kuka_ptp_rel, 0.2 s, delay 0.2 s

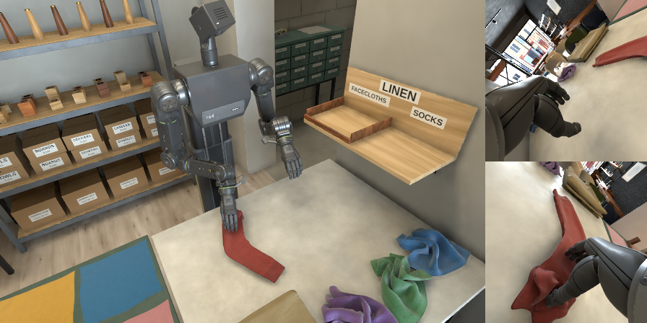R joints -16 5 -26 116 -30 -75 50, 369 -120 22, 0 0 -100, 93 -38 0, 76, tips 12 -5 105, 18 84 105, 3 83 105, -11 84 102, -23 83 88. L joints -13 13 -14 140 5 -73 1, 402 135 171, 25 0 -97, -91 34 -24, 44, tips 12 -11 104, 18 -67 105, 4 -68 105, -11 -68 102, -23 -70 91. Torso joints 782. Base. Camera 1139 -428 907, -73 35 -58, 48 87 -8

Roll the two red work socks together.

R: PTP_REL {A1 0.04, A2 -0.03, A3 0.02, A4 -0.58, A5 -0.07, A6 0.46, A7 0.25}
R: GRIP(75.7)
L: GRIP(43.9)
